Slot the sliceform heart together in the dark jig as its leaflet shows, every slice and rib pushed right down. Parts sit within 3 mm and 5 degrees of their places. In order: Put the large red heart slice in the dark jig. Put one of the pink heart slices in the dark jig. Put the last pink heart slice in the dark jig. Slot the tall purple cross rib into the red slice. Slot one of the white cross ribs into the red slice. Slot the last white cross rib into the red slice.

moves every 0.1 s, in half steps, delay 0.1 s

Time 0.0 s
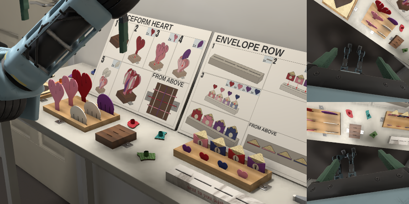C522 R469582535500600500589500454110e483531460 L401572579500600499589500455110e328539592

hold
B501503504
B504509514
B508518527
B511525537
B513527541
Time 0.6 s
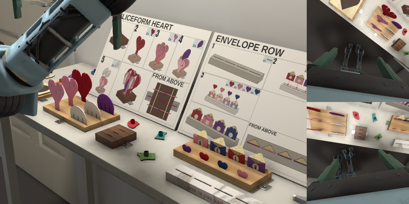C522 R462582545500600500591500459110e481531469 L392572585500600500592500460110e320539594

B512526539
B509521532
B506513520
hold
hold
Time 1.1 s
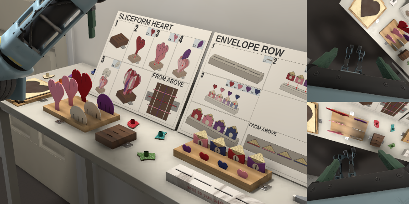C522 R445581568501600500595499470110e473531496 L370572599500600499596499471110e297539599

hold
hold
hold
hold
hold
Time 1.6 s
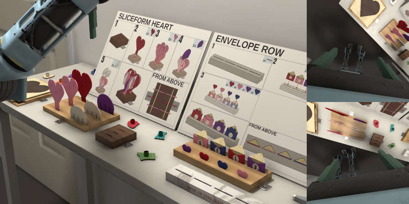C522 R446582567500600500595500470110e473531495 L371572598500600499596500471110e297539599

R499508517500490500489
R497514536500480500472
R495522555500474500500
R495526565500470500470e498508564
R495530572500466500500e500518571
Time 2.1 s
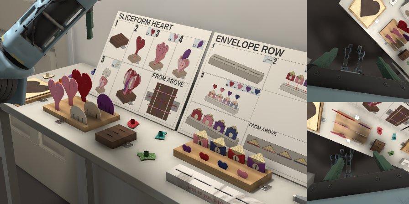C522 R445585576501600500599499485075e472530502 L371572598500600499596500471110e297539599

R495536575502466501480e504530576
R495538572502466501500e501530570
R495536565502466501479e498530564
R494536559500466500500e500534558
R497538553500466500490e502540555
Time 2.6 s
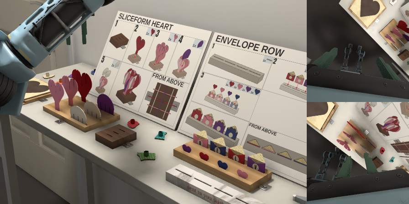C522 R444596597500600499598500522030e472540526 L371572598500600499596500471110e297539599

R497538546502466501500e500536546
R498540542503466500500e496528538
R497540536503466500500e495524532
R498540529502466501500e501530528
R498540522500466500500e507542526
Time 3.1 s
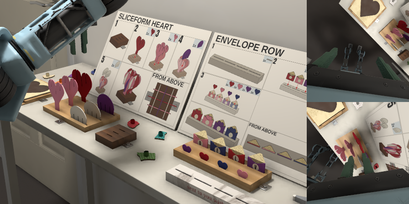C522 R443605607500600500587500550024e471546535 L371572598500600499596500471110e297539599

R499540517500466500500
R499538512502476501500
R499532504503486500500
R500518500501492498500
hold
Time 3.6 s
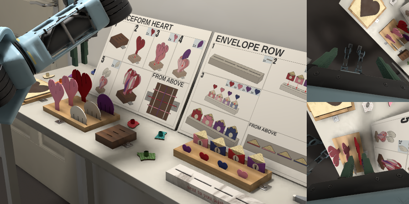C522 R443615610500600500573500569024e473555540 L371572598500600499596500471110e297539599

hold
R503514500
R504528501498502499500
R504542498
R503548500
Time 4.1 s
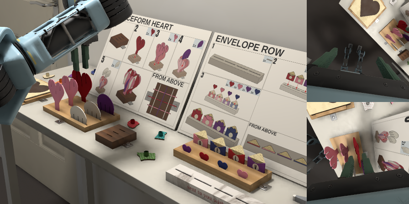C522 R444620610501600500573500568024e473556540 L371572598500600499596500471110e297539599

R501544498498500499500
R500532500
R500516500
R500504500
hold
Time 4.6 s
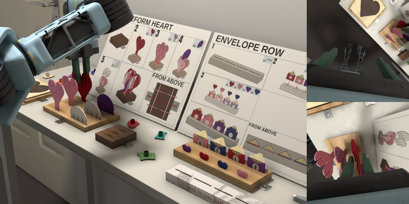C522 R444628610501600499573500568024e473559542 L371572598500600499596500471110e297539599

hold
R500500500500500500476
hold
hold
hold
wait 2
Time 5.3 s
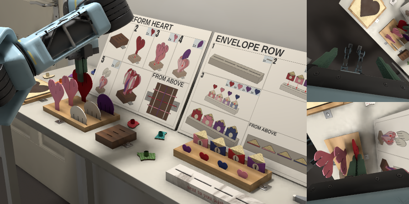C522 R444628610502600499573500568002e473559542 L371572598500600499596500471110e297539599

R500488500
R500468500
R503446492
R511430476
R523436454
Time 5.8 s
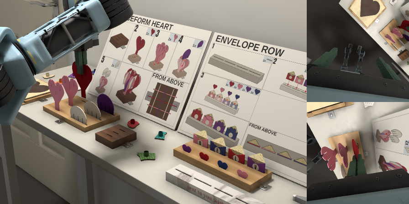C522 R445617608501600499573500568002e474554538 L371572598500600499596500471110e297539599

R535458429e541494428
R545480413
R549490409
R547494407
R546496409
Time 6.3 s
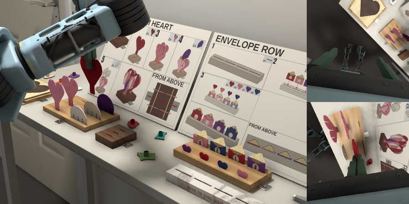C522 R457611585501600499573500568002e486556515 L371572598500600499596500471110e297539599

R547498407
R547498407
R547498407498502499500
R547502407
R544516415
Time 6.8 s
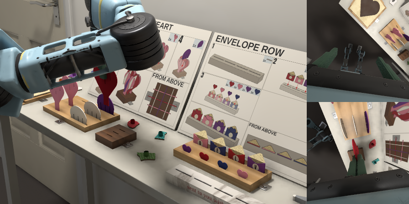C522 R468611562501600499574500568002e492566493 L371572598500600499596500471110e297539599

R537538427
R525550451
R510550480
R501538496
hold
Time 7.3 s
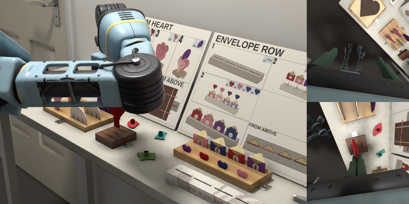C522 R474622549501600499573500568002e493583477 L371572598500600499596500471110e297539599

R500504500
hold
hold
R497504500
R496508502
R496506502
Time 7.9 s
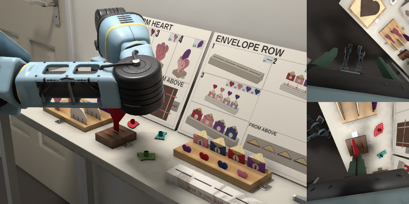C522 R474624549501600499573500568002e493584477 L371572598500600499596500471110e297539599

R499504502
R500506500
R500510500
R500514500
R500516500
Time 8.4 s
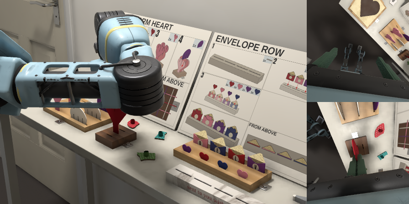C522 R474626549501600499573500568002e493584477 L371572598500600499596500471110e297539599

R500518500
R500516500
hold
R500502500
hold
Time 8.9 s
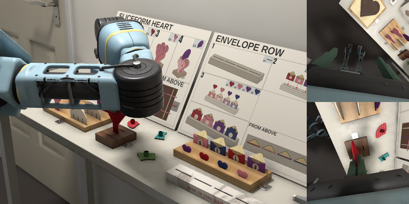C522 R474629549501600499573500568002e493585476 L371572598500600499596500471110e297539599

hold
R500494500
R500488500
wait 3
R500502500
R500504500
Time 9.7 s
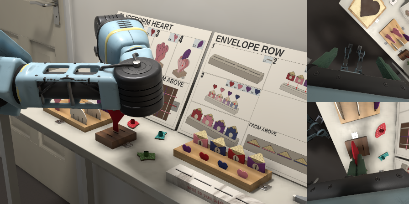C522 R474627549501600499573500568002e493585476 L371572598500600499596500471110e297539599

R500508500
R500512500
R500514500
R500518500
R500518500
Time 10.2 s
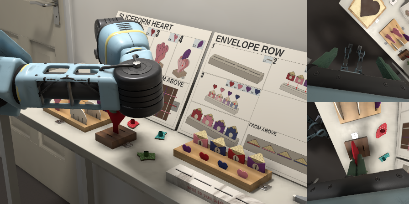C522 R474630549501600499573500568002e493585476 L371572598500600499596500471110e297539599

R500514500
R500508500
hold
hold
R500502500500500500510
R500502500500500500507
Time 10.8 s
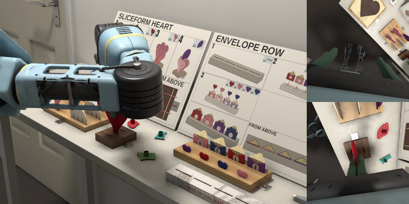C522 R473633549501600499573500568002e493586476 L371572598500600499596500471110e297539599

hold
hold
R500488500
R500464500
R502436501
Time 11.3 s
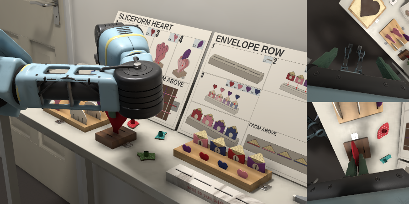C522 R473632549501600499573500568007e493586476 L371572598500600499596500471110e297539599

R500410503
R484412520500500500504
R461436553e502430562
R444466578499500502503e495420588
R437492588
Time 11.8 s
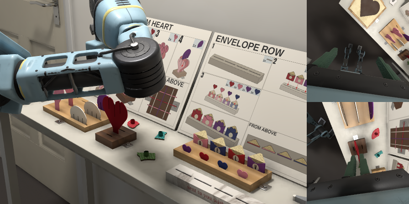C522 R470612554501600499574500568011e493574484 L371572598500600499596500471110e297539599

R435502589502500501503
R433506589
R433508589502500501503
R434510591e461466602
R437512590e458480599
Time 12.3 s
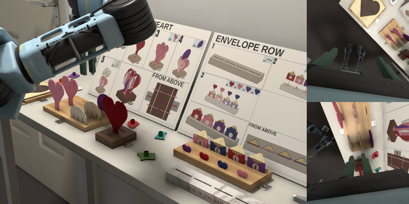C522 R450611581501600498574501568020e484554517 L371572598500600499596500471110e297539599

R437518588
R445536577502500501504
R460560558
R479570534
R493566512
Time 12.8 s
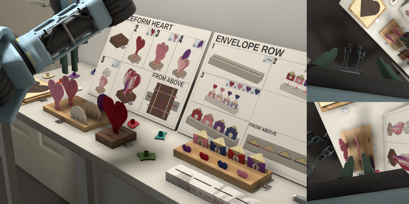C522 R436619600500600498574501568024e475553536 L371572598500600499596500471110e297539599

R502546501
R501520498
hold
hold
R502500501
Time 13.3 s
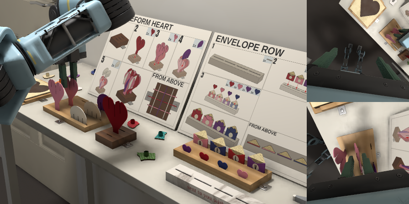C522 R435629602500600499574500568024e474557539 L371572598500600499596500471110e297539599

R502500501500500500476
hold
hold
hold
R500488500
